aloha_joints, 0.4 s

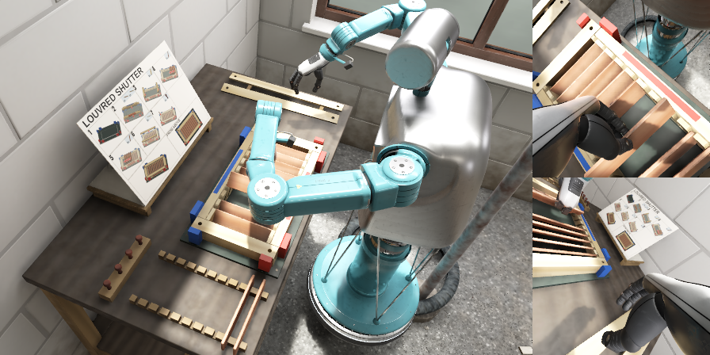R joints 115 76 -105 134 71 -54 35, 442 -240 122, 0 0 -100, 86 50 0, 49, tips 15 14 124, 21 79 126, 4 79 125. L joints 92 34 -84 109 81 -101 -17, 441 188 80, 1 71 -71, 1 71 71, 2, tips 15 -39 124, 20 -56 125, 5 -56 125. Torso joints 231. Base. Camera 192 948 1040, 19 -62 -76, -93 -36 7
[1.605, 0.589, -1.463, 1.897, 1.413, -1.766, -0.291, 0.02, 0.015, -0.039, 0.124, 0.020, -0.056, 0.125, 0.005, -0.056, 0.125, 2.001, 1.328, -1.834, 2.347, 1.237, -0.948, 0.607, 0.51, 0.015, 0.014, 0.124, 0.021, 0.079, 0.126, 0.004, 0.079, 0.125, 0.231, 0.000, 0.000, 0.000]

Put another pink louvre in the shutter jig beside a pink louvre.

[1.573, 0.642, -1.468, 1.898, 1.397, -1.729, -0.354, 0.00, 0.016, -0.053, 0.119, 0.020, -0.047, 0.121, 0.005, -0.051, 0.123, 2.001, 1.328, -1.834, 2.347, 1.237, -0.948, 0.607, 0.52, 0.016, 0.014, 0.124, 0.021, 0.078, 0.126, 0.004, 0.078, 0.125, 0.231, 0.000, 0.000, 0.000]
